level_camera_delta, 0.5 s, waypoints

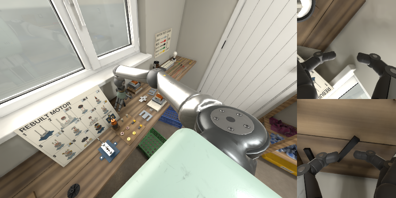R -209 641 590, -4 99 12, -46 9 -88, 26, tips 0 -23 129, 23 102 129, 0 21 131, -23 98 133. L -609 424 -39, -59 77 26, -81 -57 -15, 39, tips 0 29 129, 23 -102 130, 0 -27 131, -23 -103 129. Base. Head -42 46. Camera 682, 0 72 69, 100 0 0

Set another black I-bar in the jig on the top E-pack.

R494512492487566500501t500499500i500500501m500501500r500504496 L500500500t500500500i500500500m500499500r500500500 B500500500
